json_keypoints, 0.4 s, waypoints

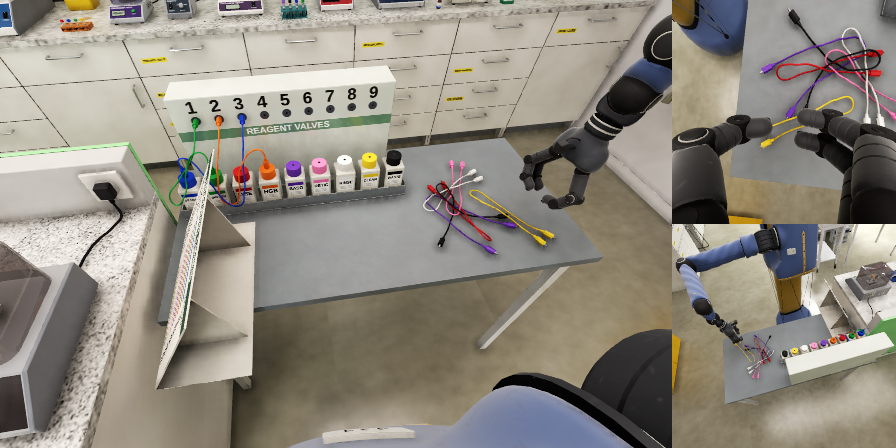R 545 -648 949, 1 25 -97, 100 0 1, 26, tips 0 -25 158, 15 24 160, -15 24 160. Base. Camera 128 -29 1510, 62 -16 -77, -25 -97 -1
{"arm": {"points": [544.0, -678.1, 1065.5, 522.2, -648.2, 949.0, 568.6, -648.4, 949.5], "thumb": [0.0, -25.0, 158.4], "index": [15.2, 23.9, 160.0], "middle": [-15.2, 24.0, 159.8]}, "base": [0.0, 0.0, 0.000]}

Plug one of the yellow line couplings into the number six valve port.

{"arm": {"points": [539.4, -680.2, 1061.7, 517.6, -649.5, 945.1, 567.5, -651.4, 945.9], "thumb": [0.0, -26.8, 158.4], "index": [15.2, 25.8, 160.0], "middle": [-15.2, 25.8, 159.8]}}
